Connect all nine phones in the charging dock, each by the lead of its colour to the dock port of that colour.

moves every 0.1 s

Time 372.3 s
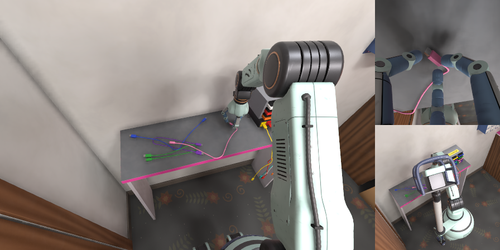C550 R556661391500600500585500448027t500466646i514507646m486508647e551547322 E485550

Rt500502500
hold
R500500500
hold
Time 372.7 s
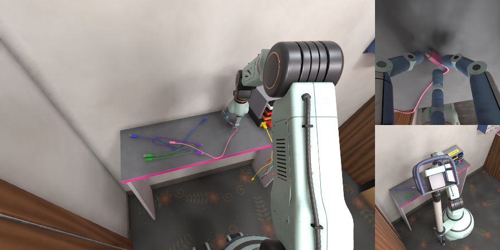C550 R556661391500600500585500448026t500468646i514507647m486508647e551547322 E485550

hold
hold
hold
hold
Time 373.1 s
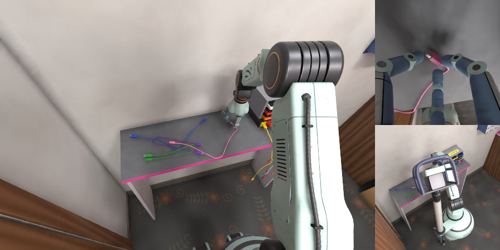C550 R556661391500600500586500448026t500468646i514507647m486508647e551547322 E485550

hold
hold
hold
hold
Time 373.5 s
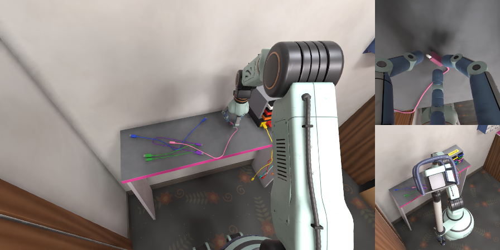C550 R556661391500600500586500448026t500468646i514507647m486508647e551547322 E485550

hold
Ri504503500m496502500
hold
Rm496502500
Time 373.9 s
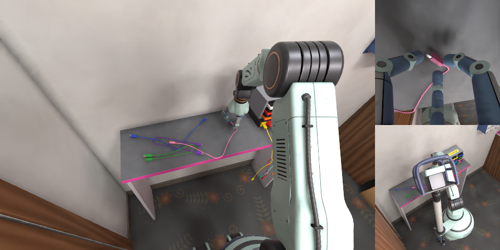C550 R556661391500600500586500448031t500468646i517510647m483510647e551547322 E485550

hold
hold
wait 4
R500498500
R500495500500501500500
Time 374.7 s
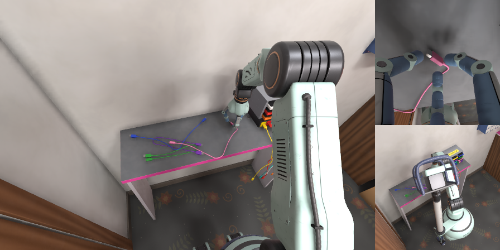C550 R556660391500600500585500448033t500468646i518510647m482511647e551547322 E485550

R503496499500507500500
R506499499500514500500
R508500499500517500500
R507501499500516500500
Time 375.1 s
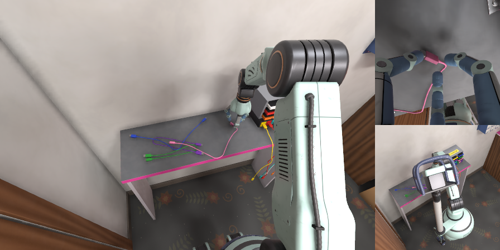C550 R559660391500600500573500432033t500468646i518510647m482511647e552546322 E485550

R504503499500510500500
R502505500
R500505500
R500504500
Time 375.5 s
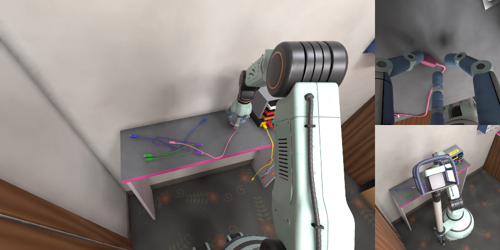C550 R559662391500600500569500428033t500468646i518510647m482511647e552547322 E485550

R500504500
R500503500
R499502499
R498501498
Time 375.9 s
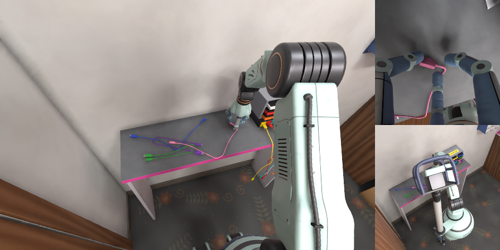C550 R559663390500600500569500428033t500468646i518510647m482511647e552547323 E485550

R498500498
R498500498
R497501497
R497502497
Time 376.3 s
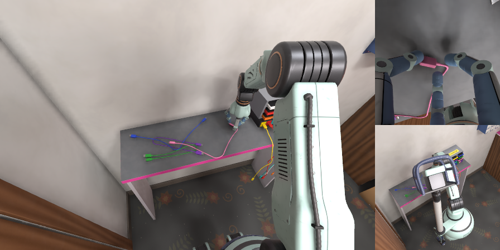C550 R558663389500600500569500428033t500468646i518510647m482511647e552547322 E485550

R498501498
R498501499
R498502499
R498503498
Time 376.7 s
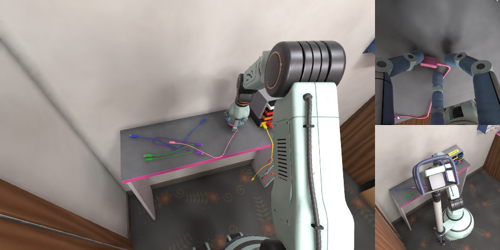C550 R557664389500600500569500428033t500468646i518510647m482511647e551547322 E485550

R499503498
R499502499
hold
R500501500
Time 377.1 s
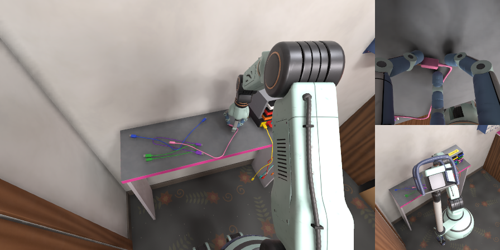C550 R557665388500600500569500428033t500468646i518510647m482511647e551547322 E485550

hold
hold
hold
R500501500
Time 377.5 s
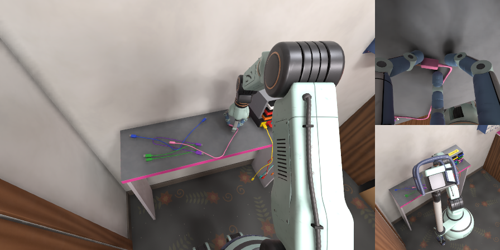C550 R557665388500600500569500428033t500468646i518510647m482511647e551547322 E485550

hold
hold
hold
R500501500
hold
